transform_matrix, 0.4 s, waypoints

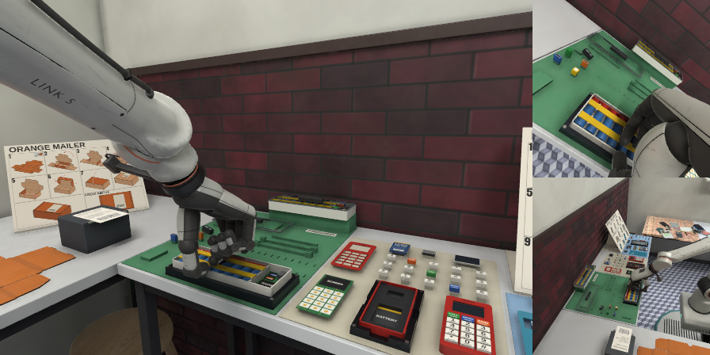R 510 118 24, -5 1 -100, 100 1 -5, 1, tips 24 49 155, 26 80 152, 9 62 105, -14 57 94, -30 56 84. Base. Camera 97 -271 309, 83 53 -20, 53 -85 -3
matrix: -0.007 0.999 -0.047 0.510 1.000 0.008 0.013 0.118 0.013 -0.047 -0.999 0.024; gripper: 0.001; thumb: 0.024 0.049 0.155; index: 0.026 0.080 0.152; middle: 0.009 0.062 0.105; ring: -0.014 0.057 0.094; little: -0.030 0.056 0.084
base: 0.000 0.000 0.000

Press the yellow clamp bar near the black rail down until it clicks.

matrix: -0.006 0.997 -0.071 0.504 1.000 0.007 0.005 0.117 0.005 -0.071 -0.997 0.005; gripper: 0.005; thumb: 0.024 0.050 0.155; index: 0.024 0.088 0.160; middle: 0.009 0.062 0.106; little: -0.030 0.055 0.084
